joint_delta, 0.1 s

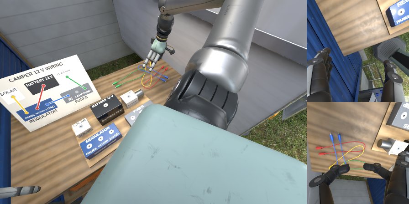R joints 17 113 -40 94 -56 25 8, 366 -659 205, 17 8 -98, 12 99 10, 30, tips 0 -28 129, 23 99 133, 0 20 131, -23 99 133. L joints 128 26 -128 123 -56 9 -147, 481 130 220, 17 0 -99, -83 -54 -15, 126, tips 0 76 145, 23 -74 147, 0 -74 147, -23 -74 147. Torso joints 802. Base. Head -63 54. Camera 87 -68 679, 26 -53 -81, -89 -45 0

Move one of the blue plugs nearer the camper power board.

R499463437422554511458494t500503500i500504496m500497499r500504496 L500500500499500500500500 B500500500
